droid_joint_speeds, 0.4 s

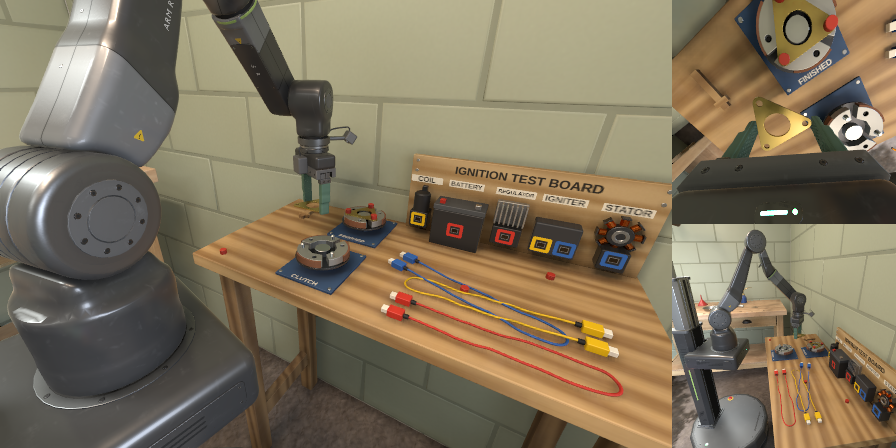R joints -23 38 97 0 44 40, 495 118 89, 0 0 -100, -29 -96 0, 77. Torso joints 475. Camera 39 -382 354, 66 62 -43, 69 -72 1

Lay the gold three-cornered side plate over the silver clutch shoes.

[0.31, -0.24, 0.49, 0.00, -0.25, -0.31, 0.39, 0.000]
